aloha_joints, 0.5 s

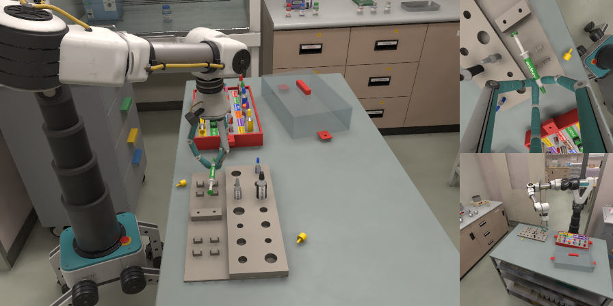R joints 50 88 -67 110 -98 74 101, 363 -428 58, 0 0 -100, -20 98 0, 6, tips 0 -7 198, 13 9 200, -5 1 197. Torso joints 462. Base. Camera 151 -1183 629, 26 78 -57, 94 -34 -4
[0.864, 1.540, -1.166, 1.928, -1.707, 1.293, 1.768, 0.04, 0.000, -0.007, 0.198, 0.013, 0.009, 0.200, -0.005, 0.001, 0.197, 0.462, 0.000, 0.000, 0.000]

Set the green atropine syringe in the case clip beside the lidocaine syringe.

[0.975, 1.447, -1.030, 2.011, -1.664, 1.553, 1.901, 0.00, 0.000, 0.002, 0.194, -0.003, -0.002, 0.193, 0.006, -0.004, 0.193, 0.462, 0.000, 0.000, 0.000]
